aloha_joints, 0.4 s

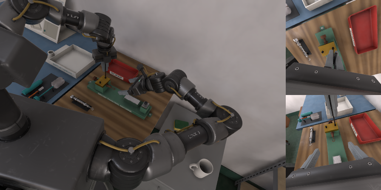R joints 80 55 -79 119 -45 5 -99, 506 -150 127, 21 74 -64, 96 -28 0, 92. L joints 120 -11 -130 73 -52 41 -142, 574 -12 145, 0 0 -100, 65 -76 0, 5. Torso joints 648. Base. Camera -79 -260 790, 64 2 -76, 21 -96 16
[2.094, -0.192, -2.272, 1.275, -0.914, 0.708, -2.480, 0.04, 1.390, 0.956, -1.386, 2.085, -0.792, 0.081, -1.735, 0.84, 0.648, 0.000, 0.000, 0.000]

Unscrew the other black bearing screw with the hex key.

[2.077, -0.190, -2.257, 1.263, -0.939, 0.695, -2.399, 0.00, 1.389, 0.956, -1.386, 2.085, -0.792, 0.081, -1.735, 0.84, 0.648, 0.000, 0.000, 0.000]
